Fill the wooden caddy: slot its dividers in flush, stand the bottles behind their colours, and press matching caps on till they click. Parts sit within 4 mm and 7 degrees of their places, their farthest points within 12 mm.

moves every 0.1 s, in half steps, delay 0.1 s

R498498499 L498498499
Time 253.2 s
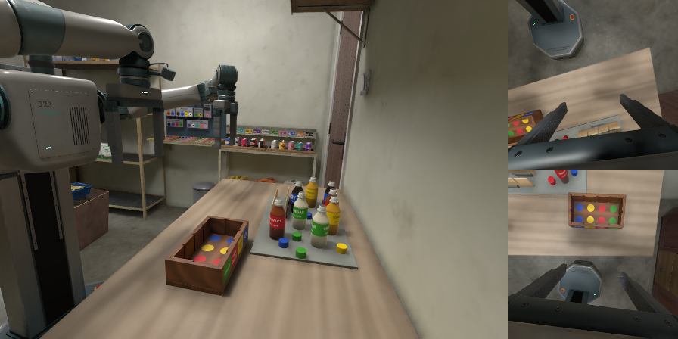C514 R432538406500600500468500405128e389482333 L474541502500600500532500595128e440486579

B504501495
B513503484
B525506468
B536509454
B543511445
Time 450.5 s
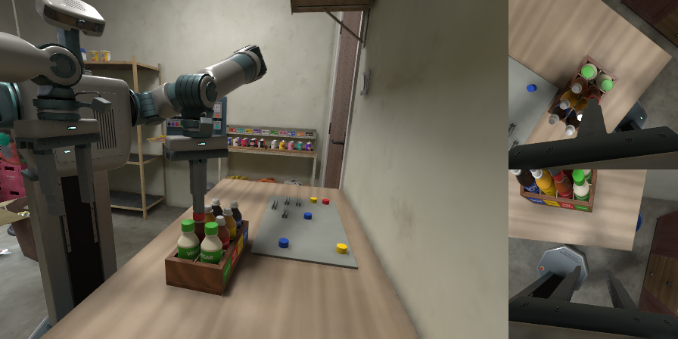C514 R411556371500600500478500402060e362486303 L471564389501600499416500446000e495469466

hold
hold
hold
L501538502
L501520504
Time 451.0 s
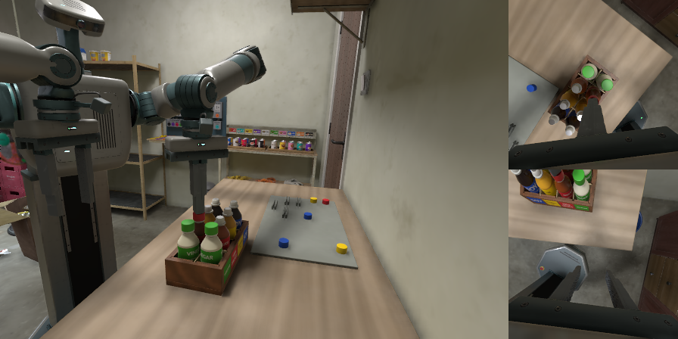C514 R411556371500600500478500402060e362486303 L472564389501600500416500446000e495470466

L507486508e497484511
L516454518500500500510e498472528
L543450546499500498508e509474560
L566458574e522488587
L585488596500500500504e531508604
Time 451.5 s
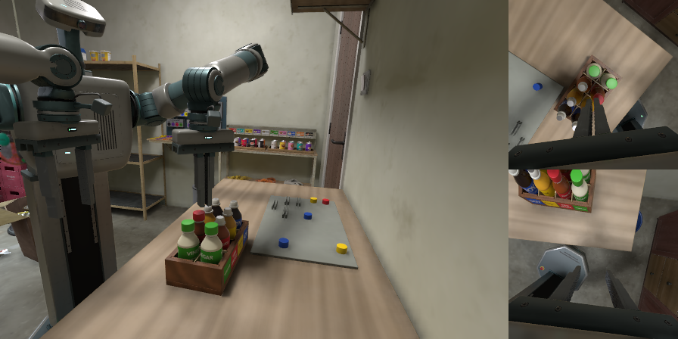C514 R412557370500600500478500402060e361486303 L477558394500600500416500446006e496466474

L597510603500500500508e532524609
L601520601e528530609
L603524601500500500504e524532608
L599524602
L600522604500500500505
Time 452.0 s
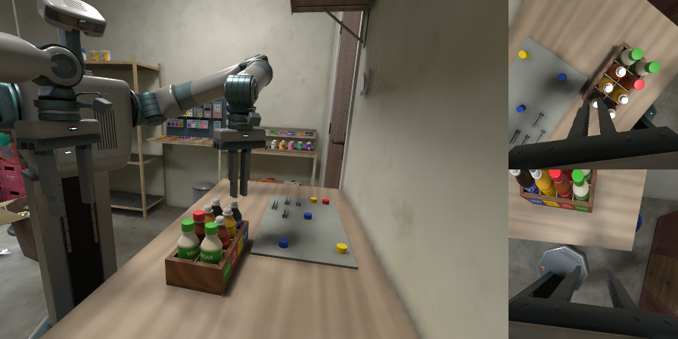C514 R412556371500600500478500402060e361486303 L498561414500600500416500446018e502471497

L600524604
L602524603502500499504
L601524601e502532583
L601524601501500498504e498530578
L599522602e496528572
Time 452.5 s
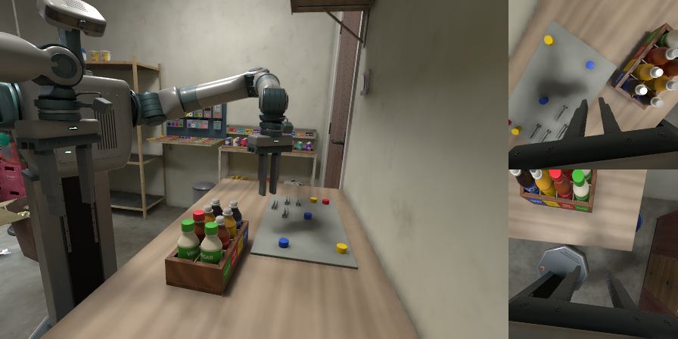C514 R412556371500600500478500402060e361486303 L516566433499600500415499447031e503477513

L599522602499500498505e495532568
L599522602e495532560
L601522601500500500504
L601524601
L599524602
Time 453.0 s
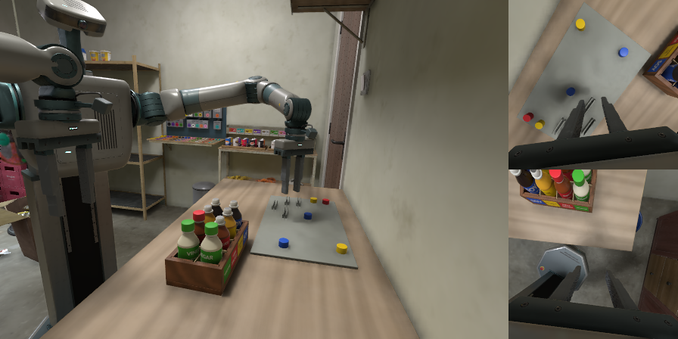C514 R412556371500600500478500402060e361486303 L539571455499600499415499447040e502485530

L599524602
L599522602e498526521
L599522602e501524510
L599520602
L599522600
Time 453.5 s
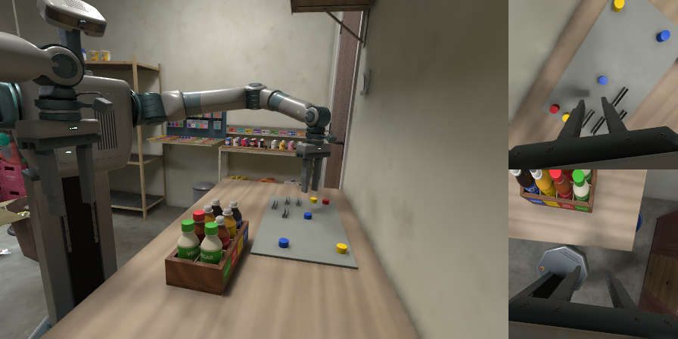C514 R412556371500600500478500402060e361486303 L560576475499600499415499447040e501491535

L598524598501500498500
L592532592
L580544581
L554548557
L531544533
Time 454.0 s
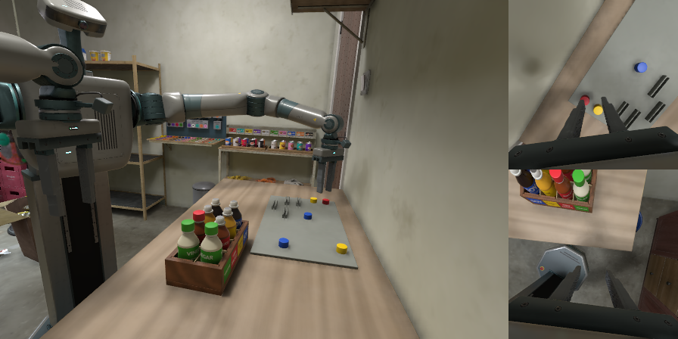C514 R412556371500600500478500402060e361486303 L577583492499600500415499447040e503497532

L512532511
L501520502
hold
L496504501
hold
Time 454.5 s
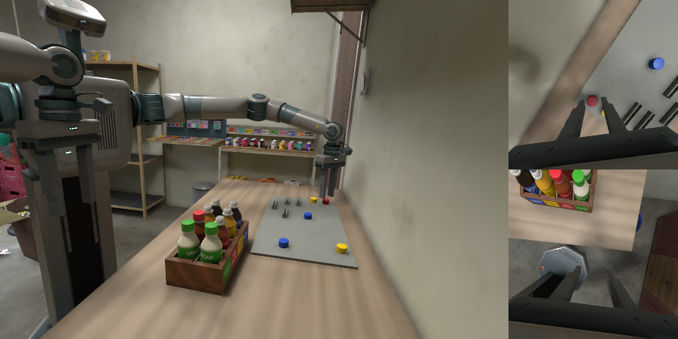C514 R412556371500600500478500402060e361486303 L579589495500600500415500447040e504501530

hold
L498498499
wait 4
L495494497
hold
hold
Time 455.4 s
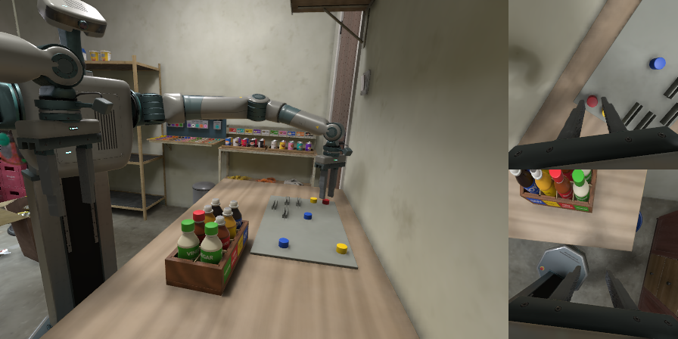C514 R412556371500600500478500402060e361486303 L579589495500600500415500447040e504501530

hold
hold
L499500502
L499502504
L499512504
L499522502
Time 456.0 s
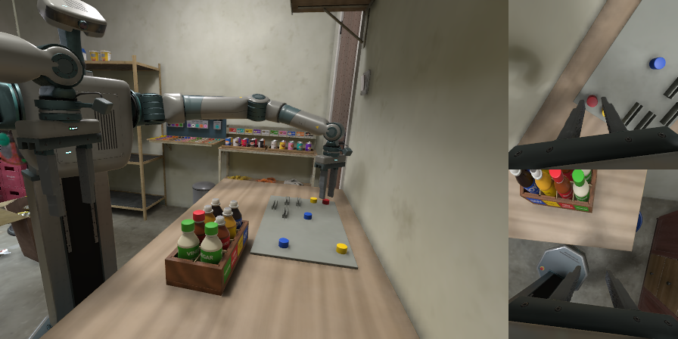C514 R412556371500600500478500402060e361486303 L580589495500600500415500447040e504501530

L498528501
L498528501
L496520501
hold
hold
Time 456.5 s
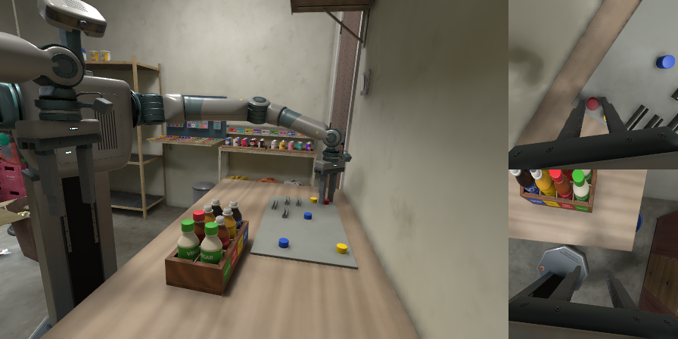C514 R412556371500600500478500402060e361486303 L580595495500600500415500447040e504504529

L498496499499500498460
L498496499
hold
hold
L498494501
L496482499
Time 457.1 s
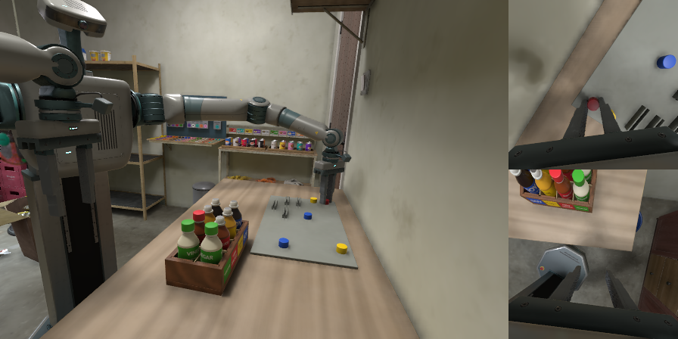C514 R412556371500600500478500402060e361486303 L580595495500600500415500447027e504504530

L493466496e504480493
L477442478
L457428454
L435428428
L417440410501500502500
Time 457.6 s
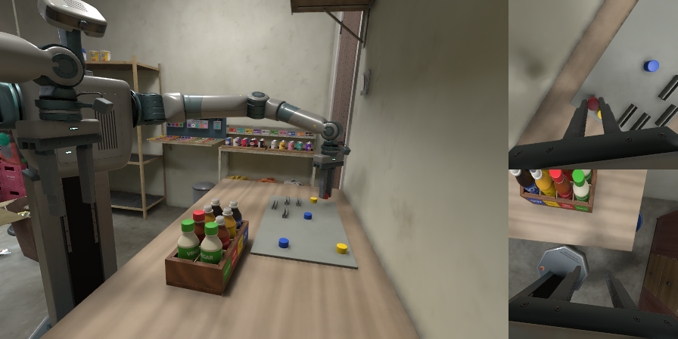C514 R412556371500600500478500402060e361486303 L575585489501600500415501447027e503497533

L408452400
L404456395
L403458391e500462479
L401458392
L401458392
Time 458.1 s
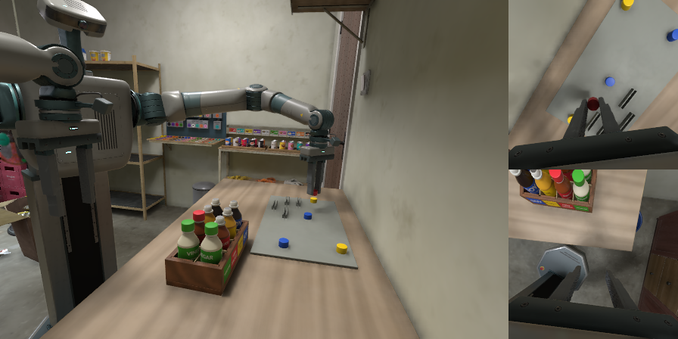C514 R412556371500600500478500402060e361486303 L556577468501600500416501446027e502489532

L401458392
L403458391
L403458391
L402458394e505462434
L401458392
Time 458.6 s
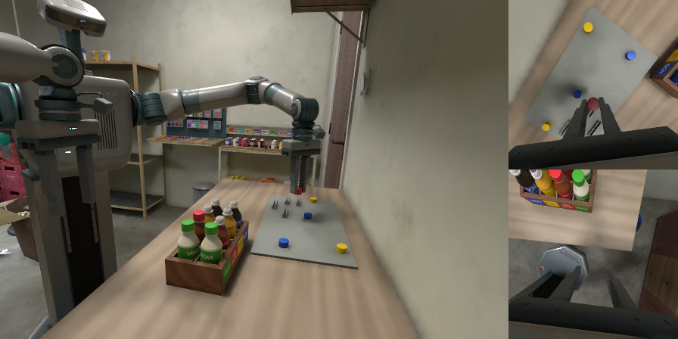C514 R412556371500600500478500402060e362486303 L537569446500600500416500447027e503483523

L401458392
L401458392
L404458393
L404458393e494460404
L404458393
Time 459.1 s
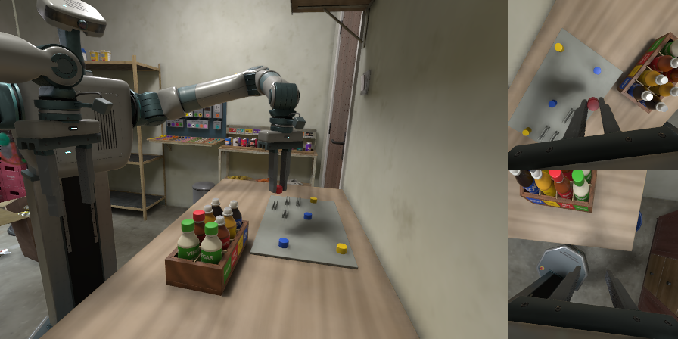C514 R412556371500600500478500402060e362486303 L518560424500600500416500446027e503475507

L403460391
L402460394
L404460393
L404458393
L404462393e469472388
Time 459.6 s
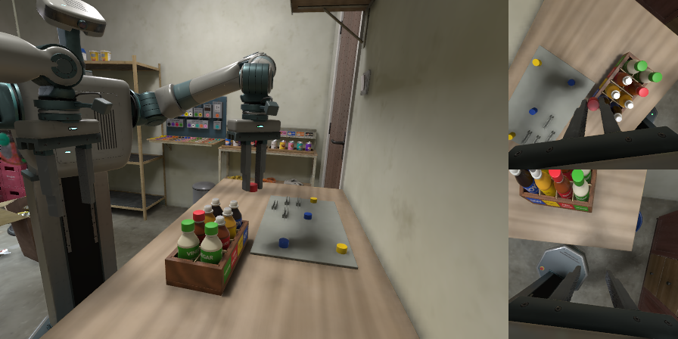C514 R412556371500600500478500402060e362486303 L499553402500600500416500446027e500467486

L408478400e468480391
L419500411e470492400
L442522438
L468534468
L488530489
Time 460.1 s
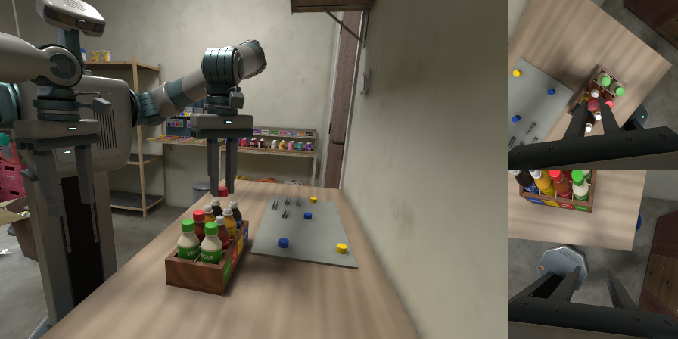C514 R412557371500600500478500402060e362486303 L484553386500600501416500447027e494465469

L496520499
L499512502
hold
hold
hold
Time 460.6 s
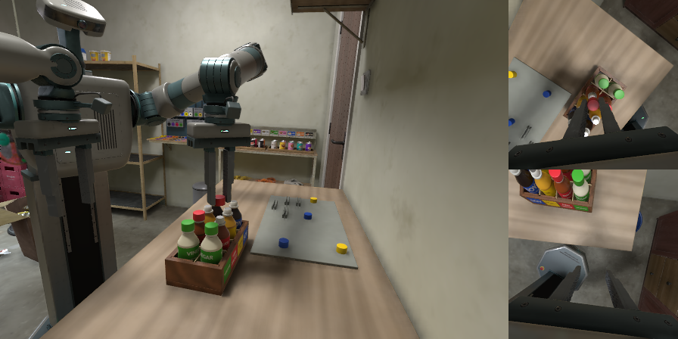C514 R412557371500600500478500402060e361486303 L484556386500600500415500447027e495467468

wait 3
L499498504
L502500506
hold
hold
L499498502
hold
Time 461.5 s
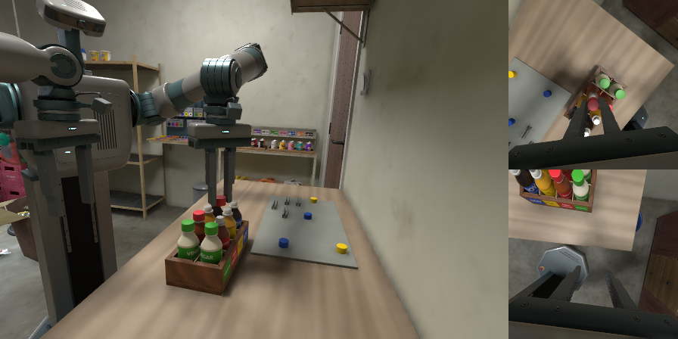C514 R412556371500600500478500402060e361486303 L484556386500600500416500447027e495467468

hold
L498504501
L500514500
L500528500
L500536500
L501536502
L499532502
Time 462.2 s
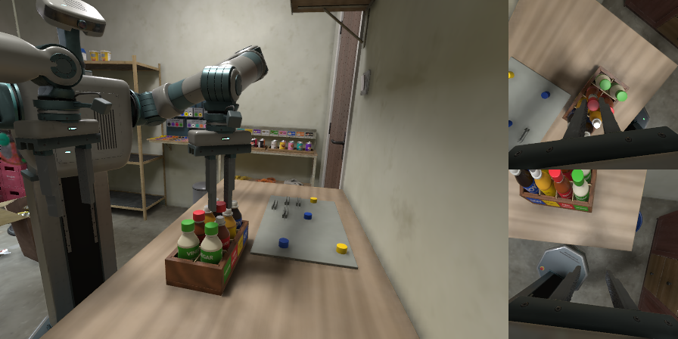C514 R412557371500600500478500402060e361486303 L484561386500600500415500447027e496470467

L499528502
L499524502
L499522502
L499518502500500500510
L499512502500500500509
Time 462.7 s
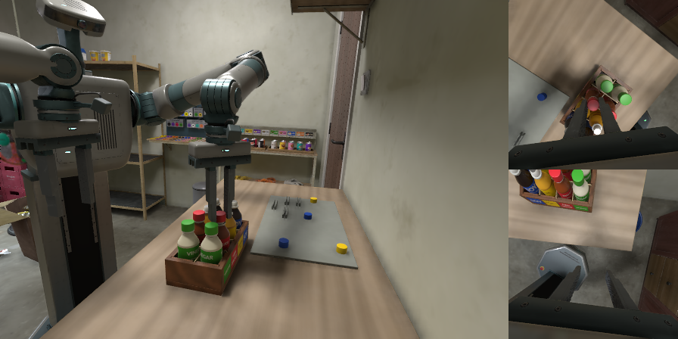C514 R412556371500600500478500402060e361486303 L484567386500600500416500446037e497473466

hold
hold
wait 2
L499486502
L499476502
L499468502
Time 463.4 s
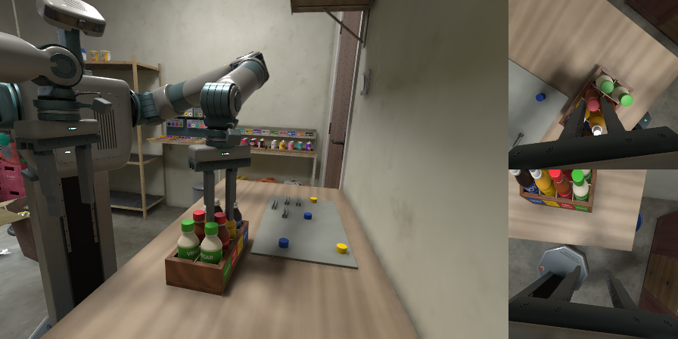C514 R412557371500600500478500402060e361486303 L484567386500600500416500447036e497473466

L499468502
L498476501
hold
hold
L499498502500500500464
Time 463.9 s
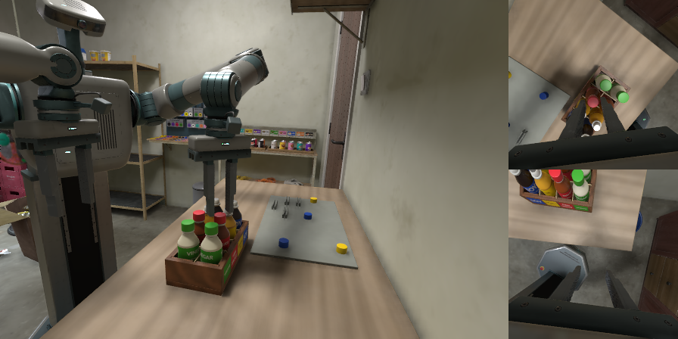C514 R412556371500600500478500402060e361486303 L484562386500600500416500447036e496471467

hold
hold
hold
hold
L499504502
L499510502
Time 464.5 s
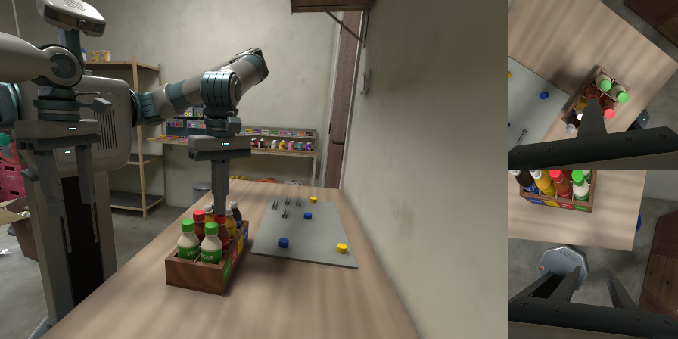C514 R412556371500600500478500402060e361486303 L484562386500600500416500447000e496471467

L499518502
L499522502
L499528502
L499538502
L499546502
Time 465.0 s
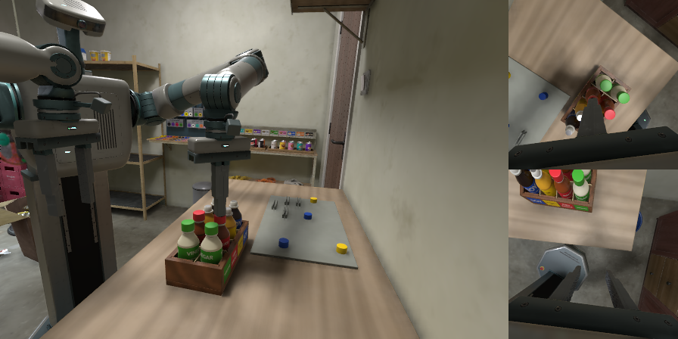C514 R412556371500600500478500402060e362486303 L484563386500600500416500446000e496472467

L499552502e502522487
L499554502e502522487
Le503522489
hold
hold
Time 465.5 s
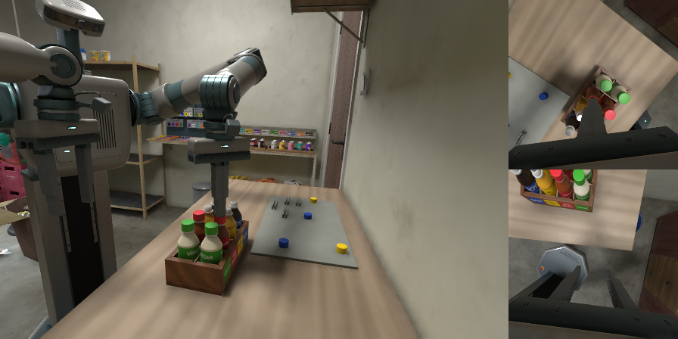C514 R411556371500600500478500402060e362486303 L484564386501600500416501446000e496471466

L499538502
L501518504
L512484505
L528456510500500500510
L566458518495500497500
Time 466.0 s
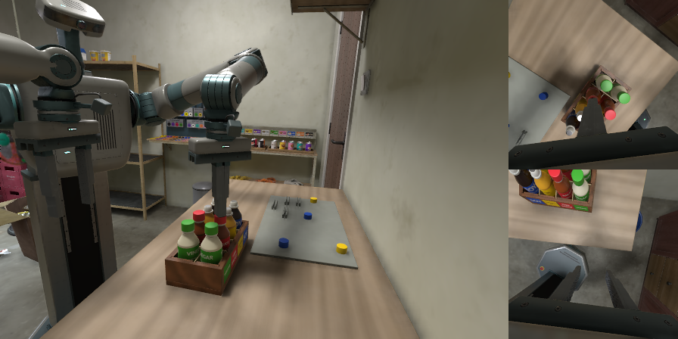C514 R412557370500600500478500402060e361486303 L485564386500600501416500447000e496471466

L600476527492500494513
L623510534490500495500
L638532536490500495508
L642540535490500495500
L642542535491500492508
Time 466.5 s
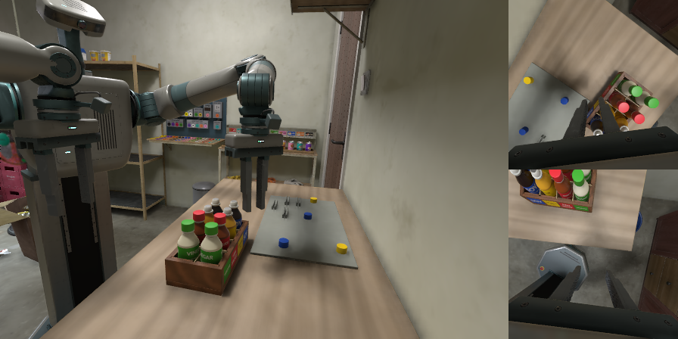C514 R412556371500600500478500402060e361486303 L510563392503600495416499446027e501476478

L639542534491500492500e520548532
L639542534491498492505e518550524
L641542533489498493500e516552518
L642544535491500492500
L642542535491500492500
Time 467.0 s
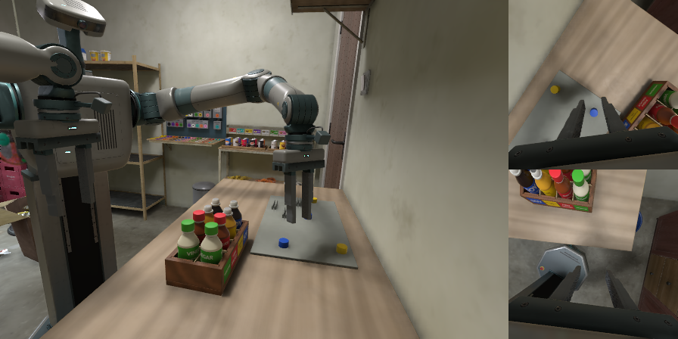C514 R412556371500600500478500402060e361486303 L538572398507599489416499446040e505486484

L638544536491500492500
L629550533491500492500
L612558527491500492500
L578560518
L545554510
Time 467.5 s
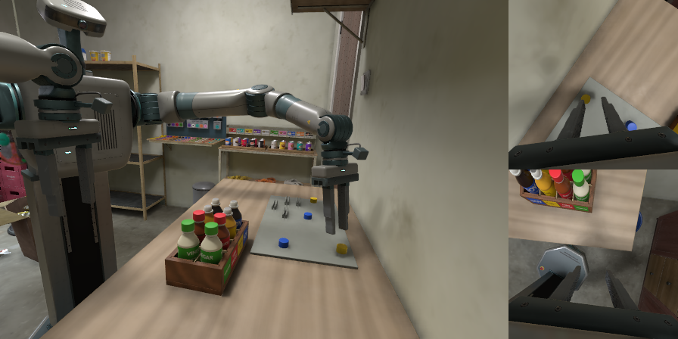C514 R412556371500600500478500402060e361486303 L563583404510598483416500446040e507498483

L518536503
L504520501
L498510501
hold
hold
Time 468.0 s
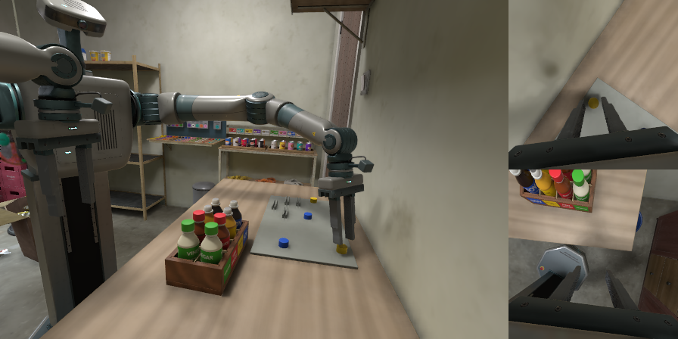C514 R412556371500600500478500402060e361486303 L566588404511598483416500446040e507502482

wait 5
L496498499
hold
hold
hold
hold
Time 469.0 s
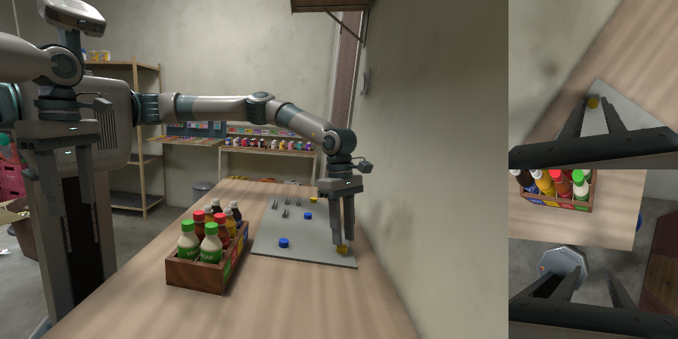C514 R412556371500600500478500402060e361486303 L566588404511598483416500446040e507502482

L499510502
L501524502
L501532502
L500532500
L498522501
hold
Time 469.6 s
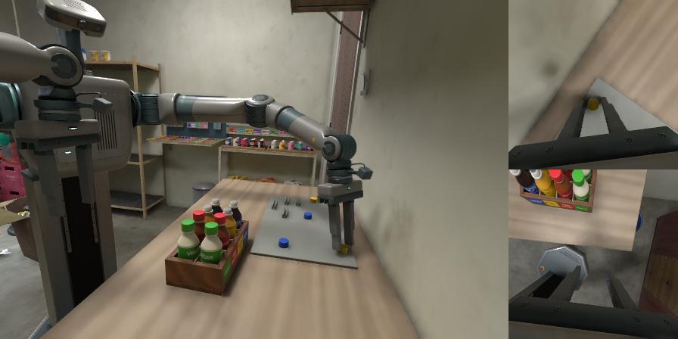C514 R412556371500600500478500402060e361486303 L566593404511598483416500446040e507506481

hold
L498498501498500501460
hold
hold
hold
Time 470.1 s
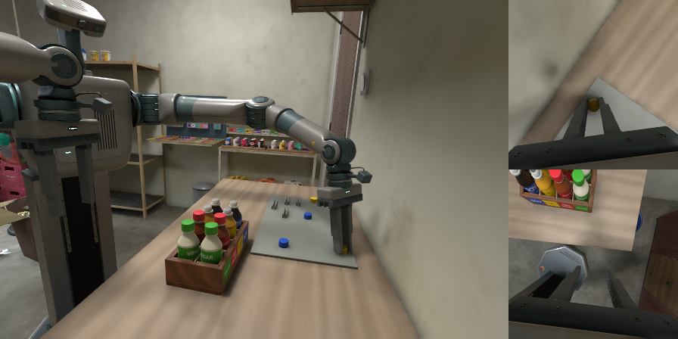C514 R412556371500600500478500402060e361486303 L566595404511598482416500446027e507506481

L496496501
L496484501
L492466502
L473440502
L448422499
L414418498e501428539
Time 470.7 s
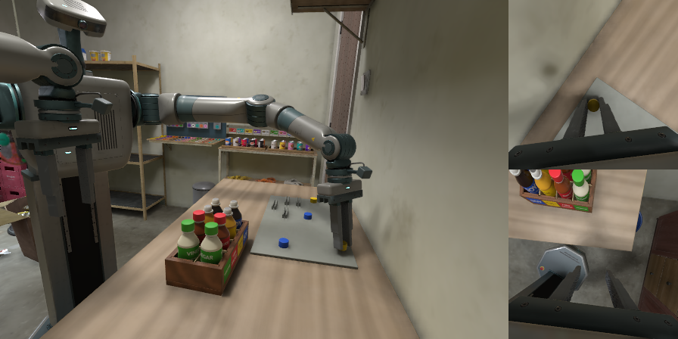C514 R412557371500600500478500402060e361486303 L565590404511598482416500446027e507503482

L389424498e498424542
L372434498
L365438496
L363442497
L363440497
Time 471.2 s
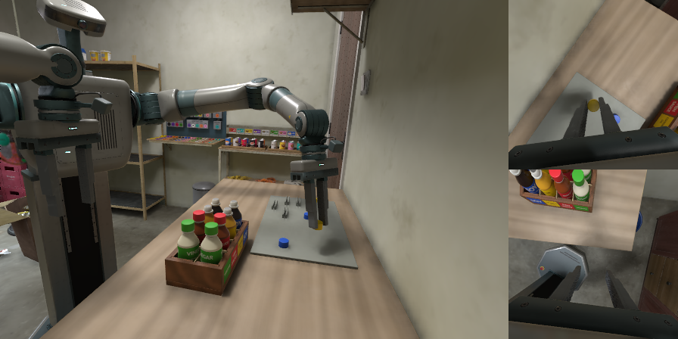C514 R412556371500600500478500402060e361486303 L542575403512598482416500446027e506485494

L362440497
L362440497e485442505
L361440495
L363440495
L363440495
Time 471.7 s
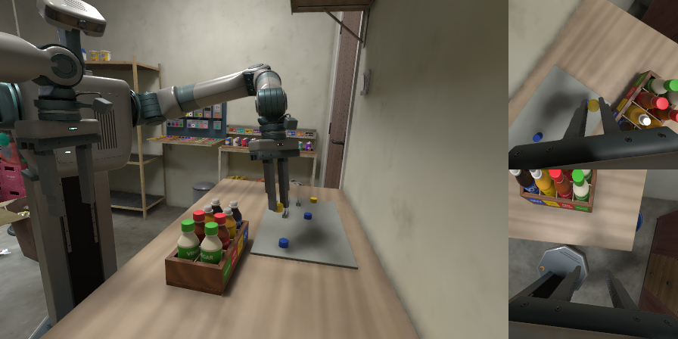C514 R412556371500600500478500402060e361486303 L515563402512598482416500446027e503473497

L363442497
L363440497e474442474
L365444496
L370462497
L384486497
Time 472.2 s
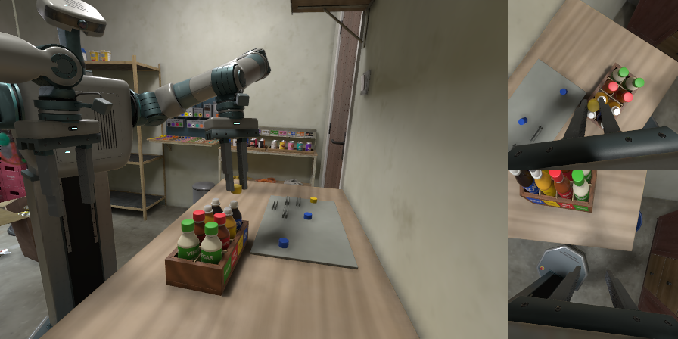C514 R412557371500600500478500402060e362486303 L488551401512598482416500446027e498461493

L418512499
L454526501
L482528501
L492520502
L496510501
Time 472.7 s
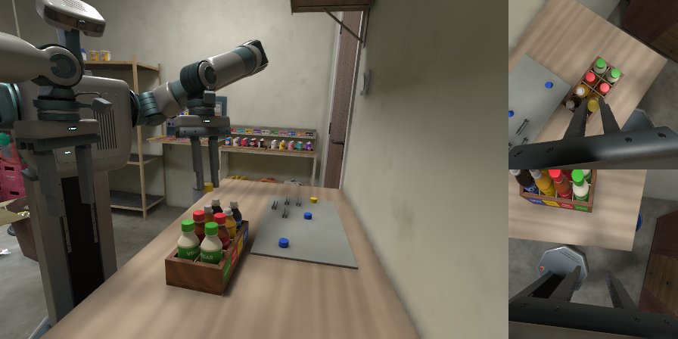C514 R412557371500600500478500402060e361486303 L475554401511598482416500446027e497461488

L498504501
L498502501
hold
L499500502
hold
